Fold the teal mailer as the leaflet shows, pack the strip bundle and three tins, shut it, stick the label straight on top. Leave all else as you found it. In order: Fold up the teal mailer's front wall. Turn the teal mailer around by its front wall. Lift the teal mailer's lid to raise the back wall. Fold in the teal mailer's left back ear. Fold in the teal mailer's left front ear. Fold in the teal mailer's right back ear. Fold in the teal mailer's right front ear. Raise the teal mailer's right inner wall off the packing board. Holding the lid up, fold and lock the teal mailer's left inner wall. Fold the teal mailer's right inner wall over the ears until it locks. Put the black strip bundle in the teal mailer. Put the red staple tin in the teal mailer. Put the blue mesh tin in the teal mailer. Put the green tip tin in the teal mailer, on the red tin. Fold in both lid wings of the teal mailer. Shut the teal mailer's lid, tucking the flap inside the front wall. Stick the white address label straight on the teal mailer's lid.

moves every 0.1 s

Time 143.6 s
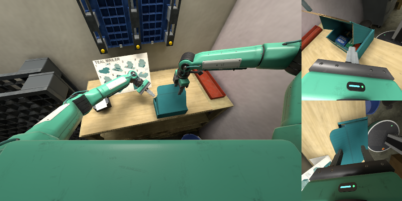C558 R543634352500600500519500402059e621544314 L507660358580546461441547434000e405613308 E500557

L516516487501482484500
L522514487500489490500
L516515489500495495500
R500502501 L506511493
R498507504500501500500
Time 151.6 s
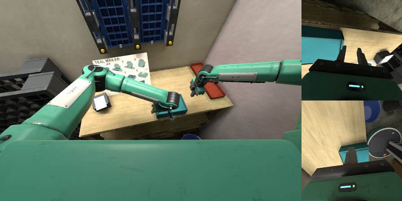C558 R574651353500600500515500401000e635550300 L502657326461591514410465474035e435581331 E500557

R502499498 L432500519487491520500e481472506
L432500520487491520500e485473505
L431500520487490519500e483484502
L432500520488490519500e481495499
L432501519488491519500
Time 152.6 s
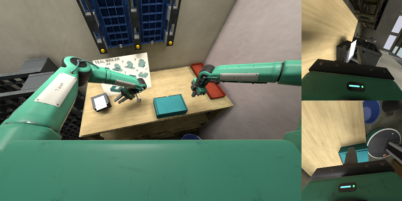C558 R575652352500600500515500401000e636550299 L434658347417541461463409482035e419574331 E500557

L479500505496498506500e508501501
L490499502
L497499500500500501500
hold
hold
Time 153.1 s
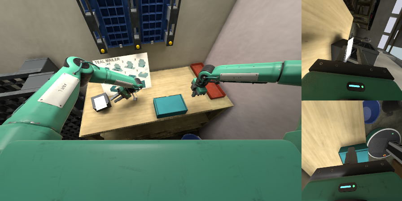C558 R575652352500600500515500401000e636550299 L429658349416534458469406485035e420574331 E500557

hold
hold
L496503497500500501500
L491508495499499502500
L485514492498499503500
L480518490498499504500
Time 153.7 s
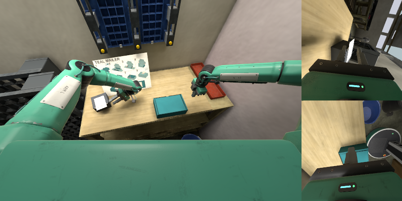C558 R575652352500600500515500401000e636550299 L424663346415530456473405486035e420577330 E500557

L478517489498500504500
L478511489498500503500
L479504489
L480501489
L484500491
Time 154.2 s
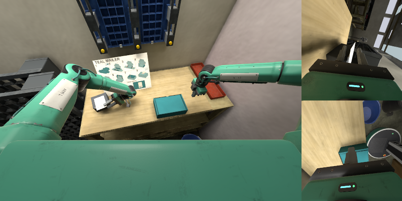C558 R575652352500600500515500401000e636550299 L413667341414526456477403488035e414581328 E500557

L488500493
L494499496
L498499498
hold
hold
L499499499500500500465
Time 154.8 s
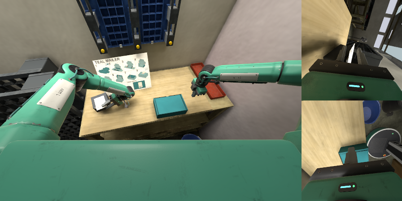C558 R575652352500600500515500401000e636550299 L411667340414526456477404488035e412580328 E500557

hold
hold
hold
hold
hold
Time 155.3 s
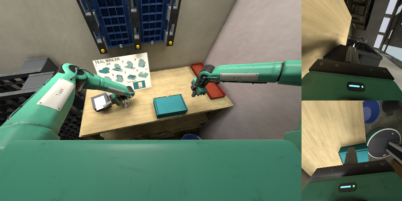C558 R575652352500600500515500401000e636550299 L411667340414526455477403488000e412580328 E500557

L500496499498500499500
L500490499494500497500
L500483499490500494500
L500478498488500493500e496484503
L500473498488500493500e497479504
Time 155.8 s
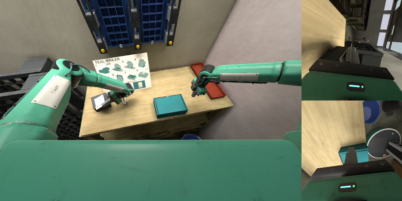C558 R575651352500600500515500401000e636549299 L411659340417526451469405503000e409575328 E500557

L500469499489499494500e500474505
L506470500492494493500e502475505
L516475500498487492500e500481503
L525482501505479492500e496488500
L531491501510472492500e492497498
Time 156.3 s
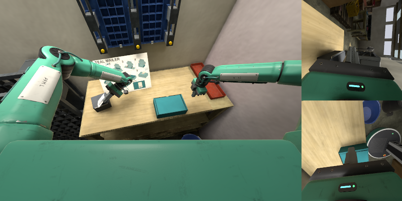C558 R575652352500600500515500401000e636550299 L420647341435536433455411497000e407563330 E500557

L535497501512469492500e490501497
L536499501512468493500e488502496
L538499501512468495500e488502496
L539499501511467497500e488502496
L541500502509466499500
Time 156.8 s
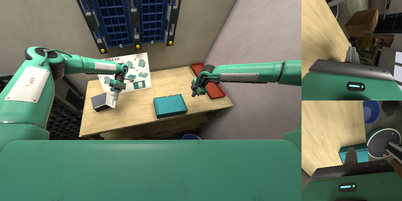C558 R575651352500600500515500401000e636550299 L441646342485556419462421452000e400562327 E500557

L543500502507466500500
L544501502505465502500
L545501503502465503500
L547501504499465502500e495506497
L547501505496465501500
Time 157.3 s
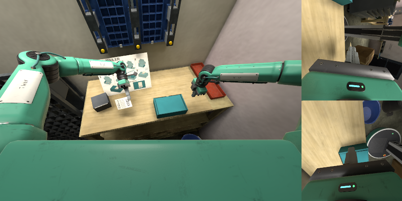C558 R575651352500600500515500401000e636549299 L465646345533560427502422437000e394563325 E500557

L547501505493466500500
L547501506490466498500
L546501507489467496500
L546503507488468494500
R497499498 L547505508488468491500e497529491
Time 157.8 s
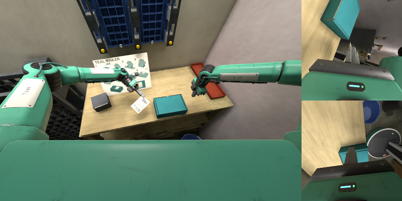C558 R575651352500600500515500401000e636549299 L491647349575543450528411464000e391573322 E500557

R491498496 L547506509489468489500
R481498492 L546508509491469487500
R469497488 L545511509492469485500
R460496486 L543512510493470484500
R454496484 L542512510493470484500
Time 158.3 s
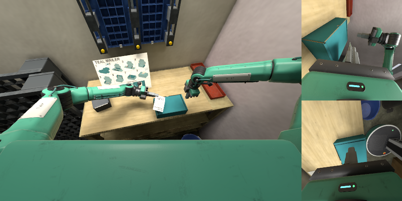C558 R561650348500600500515500401000e632550304 L515652355599515495515401493000e391597313 E500557

R452497482500499500500e472500525 L535510508495475487500
R451496482 L524508504496482491500
R453496483 L514505502498489495500
R457497484
R465497487
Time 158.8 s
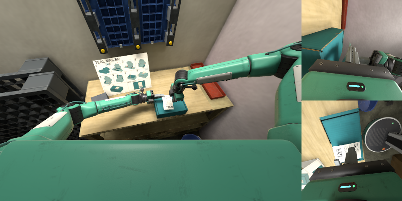C558 R536649339500600500516500401000e617550317 L525655357598504517504400501000e397617301 E500557

R477498491500499500500
R488498494
hold
hold
hold
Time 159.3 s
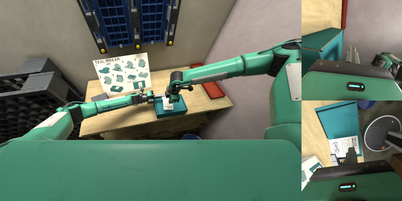C558 R532649337500600500517500401000e613551320 L525655357598504517504400501000e397617301 E500557

L500499499
hold
hold
L501499499
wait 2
R499499499
hold
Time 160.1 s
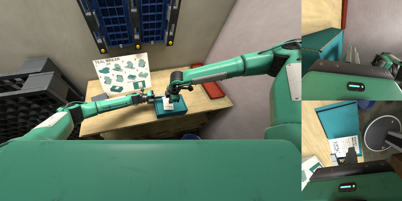C558 R532649337500600500517500401000e613551320 L525655357598504517504400501000e398617301 E500557

R500500499
R500504499e496502502 L500503500502499499500
R500510499e495504503 L501509501504498499500
R501519499 L501515501504498499500
R502528498500501500500 L501518502503498500500
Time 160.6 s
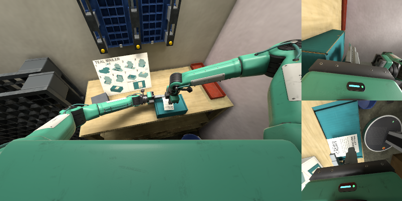C558 R532653337500600500517500401000e612553320 L526659358598502519503400497000e400621299 E500557

R501530498 L501517501
R500527498 L500511500
R500522499 L499505500
R500518498 L499501499
R500513499
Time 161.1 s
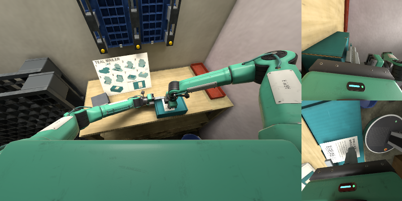C558 R532667337500600500516500401000e609562321 L526664359598502520503400496000e403624297 E500557

R500510499 L500499499500500500513
R500507499 L500497499
L499496500
R500507499 L493498499
L485498497
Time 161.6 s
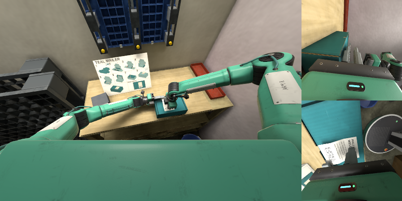C558 R532668337500600500516500401000e609563322 L525663359598502520503400496013e402623298 E500557

R501507499 L472496494e477493494
R501506499 L462492492e468489491
R501500500 L461484492e464485491
R500493503500500500528e498493502 L467478492e466483492
R499486511 L476479494e475485495
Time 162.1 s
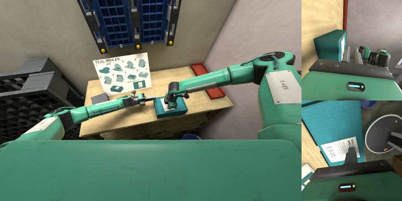C558 R532667338500600500516500401004e609562321 L508657355598503520504400496013e385617293 E500557

R497483518 L486485495e486490497
R496488524 L494492497e495495500
R495496527 Le500499501
R497507519
R499515509
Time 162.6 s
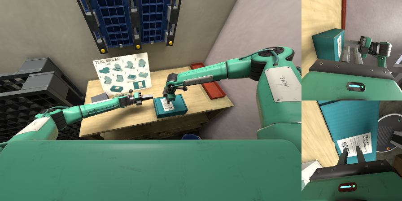C558 R530664349500600500516500401028e605560324 L504654354598502520503400496013e381614292 E500557

R500516502
R500513499
R500508499
hold
L500500500
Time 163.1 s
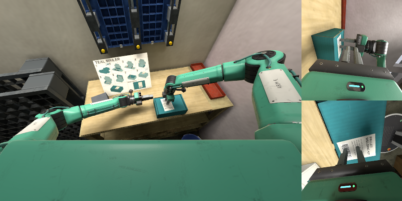C557 R530669351500600500516500401028e604563325 L504654355598502520503400496013e381614293 E500557

hold
hold
R500499498 L496494497500500500540
R501491498 L492487493500500500540
R505476498 L485477488501500500540
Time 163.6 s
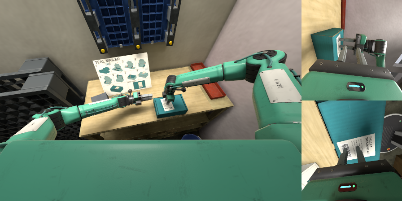C558 R530667350500600499517499401028e604562324 L502651353598502520503400496041e379613291 E500557

R514464498501500500532 L480471484
R533467499 L483475485
R552477502e539482477 L490483489
R562483504e542484471 L496492495
R562484505
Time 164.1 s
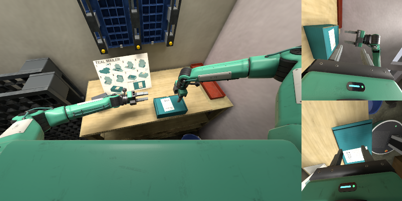C558 R550654352500600500517500401060e622552314 L495642348598502520503400495059e369607287 E500557

R562484504
R560483503 L500499499
R554485502
R546487502e519494477
R533491502
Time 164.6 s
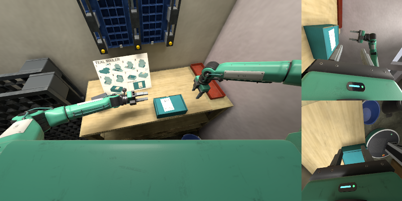C558 R580646354499600500517500401060e640548296 L494642348598502520503400495059e369607287 E500557

R520494502
R509497500
hold
hold
hold
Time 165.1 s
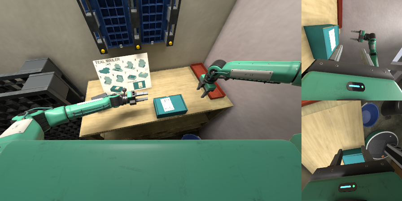C558 R585645354500600500517500401060e642548292 L495642348598502520503400495059e369607287 E500557

hold
hold
hold
hold
hold
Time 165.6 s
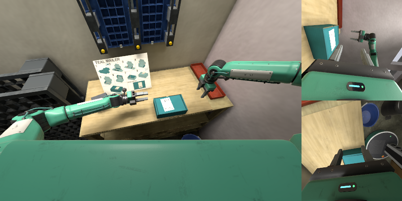C558 R585645354500600500517500401060e642548292 L495642348598502520503400495059e369607287 E500557

done
